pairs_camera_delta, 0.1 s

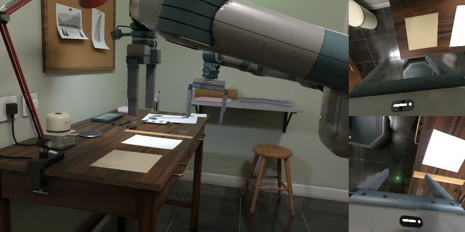R 123 7 1274, -13 98 16, -97 -16 17, 128. L -89 -24 845, -5 98 17, 22 -16 96, 128. Base. Camera 1072, 5 -98 -18

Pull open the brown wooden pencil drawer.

R: position x=+13 y=-1 z=-2 rotation rx=+0.5 ry=+2.0 rz=-3.8 | L: position x=+0 y=+0 z=+0 rotation rx=+0.0 ry=+0.0 rz=-0.1
